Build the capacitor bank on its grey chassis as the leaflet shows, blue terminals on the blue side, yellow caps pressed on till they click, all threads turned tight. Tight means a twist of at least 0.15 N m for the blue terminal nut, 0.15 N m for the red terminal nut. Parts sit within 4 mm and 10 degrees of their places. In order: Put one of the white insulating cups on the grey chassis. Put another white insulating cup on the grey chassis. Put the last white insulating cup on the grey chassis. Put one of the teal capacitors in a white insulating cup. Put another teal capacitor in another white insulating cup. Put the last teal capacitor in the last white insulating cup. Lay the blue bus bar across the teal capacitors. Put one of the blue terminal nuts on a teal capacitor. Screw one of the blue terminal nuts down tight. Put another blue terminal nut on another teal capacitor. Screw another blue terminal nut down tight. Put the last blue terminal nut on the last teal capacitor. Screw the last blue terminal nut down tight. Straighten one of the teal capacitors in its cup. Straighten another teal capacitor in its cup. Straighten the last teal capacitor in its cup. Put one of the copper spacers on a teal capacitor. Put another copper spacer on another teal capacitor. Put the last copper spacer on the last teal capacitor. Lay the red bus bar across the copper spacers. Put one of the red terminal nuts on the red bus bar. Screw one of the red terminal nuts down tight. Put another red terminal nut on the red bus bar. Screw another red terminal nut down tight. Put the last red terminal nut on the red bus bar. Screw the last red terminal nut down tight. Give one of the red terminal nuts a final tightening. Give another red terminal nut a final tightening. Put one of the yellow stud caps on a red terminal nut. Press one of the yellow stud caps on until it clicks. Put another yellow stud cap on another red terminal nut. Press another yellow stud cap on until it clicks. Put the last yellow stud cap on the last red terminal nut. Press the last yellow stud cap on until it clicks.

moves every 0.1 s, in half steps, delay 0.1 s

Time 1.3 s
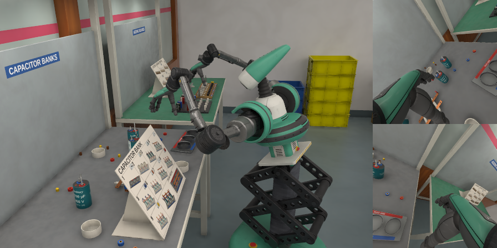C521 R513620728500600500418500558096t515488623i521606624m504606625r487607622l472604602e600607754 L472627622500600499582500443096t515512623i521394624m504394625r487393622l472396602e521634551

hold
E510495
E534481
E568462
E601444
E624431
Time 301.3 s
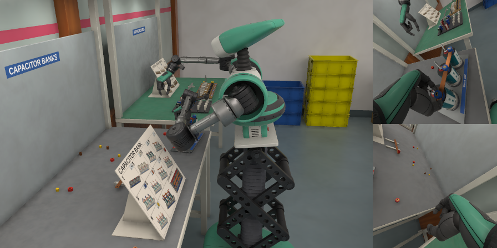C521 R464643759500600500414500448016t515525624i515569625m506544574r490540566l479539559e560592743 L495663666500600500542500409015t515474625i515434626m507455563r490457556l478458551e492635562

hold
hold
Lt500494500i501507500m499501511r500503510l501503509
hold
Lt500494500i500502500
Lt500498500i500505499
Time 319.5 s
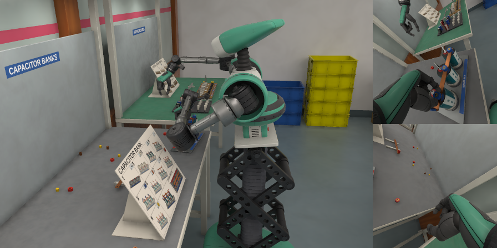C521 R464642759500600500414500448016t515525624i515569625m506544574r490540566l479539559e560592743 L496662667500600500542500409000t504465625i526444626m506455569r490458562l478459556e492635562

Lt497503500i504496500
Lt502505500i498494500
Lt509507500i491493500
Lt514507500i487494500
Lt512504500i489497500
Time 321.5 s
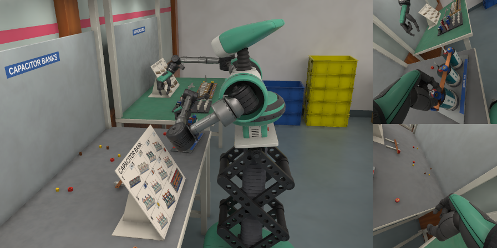C521 R464643759500600500414500448016t515525624i515569625m506544574r490540566l479539559e560592743 L496663667500600500542500409002t502466625i528443626m506455569r490458562l478459556e492635562

Lt500504500i501496500
Lt506506500i494493500
Lt513507500i488493500
Lt514506500i487495500
Lt509501500i492501500
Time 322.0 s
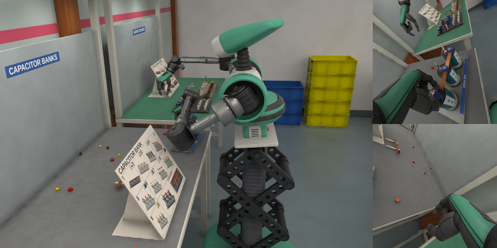C521 R464643759500600500414500448016t515525624i515569625m506544574r490540566l479539559e560592743 L496663667500600500542500409013t513473625i518434626m506455569r490458562l478459556e492635562

Lt504493499i498508499
Lt501486497i501514497
Lt501485496i502515496
Lt497487497
Li503514496
Lt497487496i504515495
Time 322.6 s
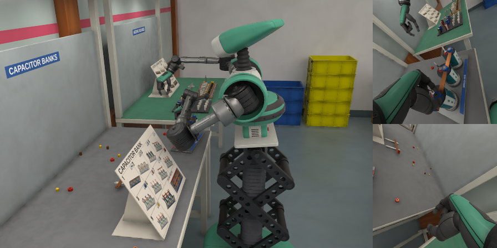C521 R464643759500600500414500448016t515525624i515569625m506544574r490540566l479539559e560592743 L496663667500600500542500409008t514469625i516438626m506455569r490458562l478459556e492635562

Lt497486496
Lt497485496i503516495
Lt499484497i503516495
L499500498t500484497
Lt502484498i500515496
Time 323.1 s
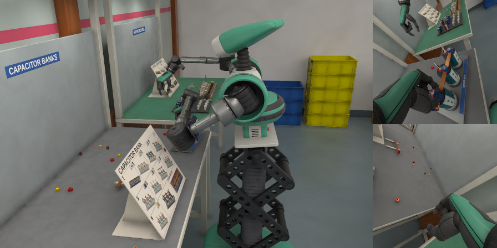C521 R464643759500600500414500448016t515525624i515569625m506544574r490540566l479539559e560592743 L496663667500600500542500409003t506466624i524442626m506455569r490458562l478459556e492635562

Li498514496
Lt496500500i503500500
Lt495502500i504497500
Lt498504500i503496500
Lt503506500i497494500
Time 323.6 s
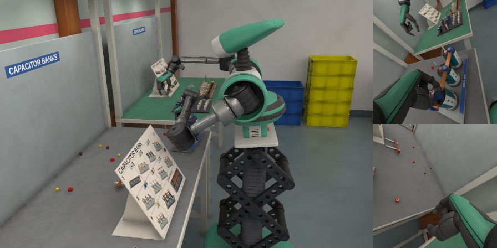C521 R464643759500600500414500448016t515525624i515569625m506544574r490540566l479539559e560592743 L496663667500600500542500409004t500467625i529441626m506455569r490458562l478459556e492635562

Lt510507500i490493500
Lt514507500i487494500
Lt511504500i490498500
Lt507496499i496505499
Lt502488498i500512498
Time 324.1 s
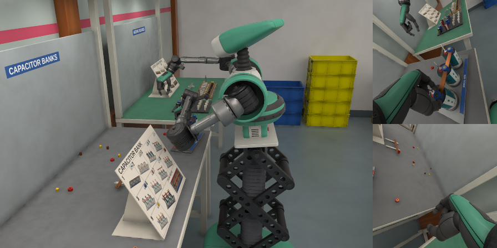C521 R464643759500600500414500448016t515525624i515569625m506544574r490540566l479539559e560592743 L496663667500600500542500409012t516472625i515435626m506455569r490458562l478459556e492635562

Lt501485497i502516497
Lt497487497i502515496
hold
Lt497487496i503515495
Lt497486496i504515495
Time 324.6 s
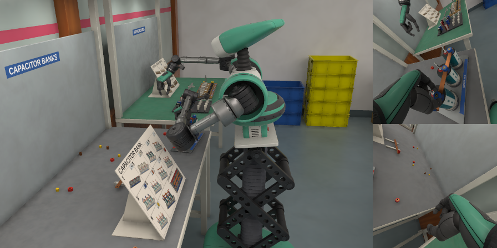C521 R464643759500600500414500448016t515525624i515569625m506544574r490540566l479539559e560592743 L496663667500600500542500409008t514469625i516438626m506455569r490458562l478459556e492635562

Lt497485496i505515495
Lt498484497i504515495
Lt499484497i502515495
Lt501484497i500515495
Lt503484497i499515495
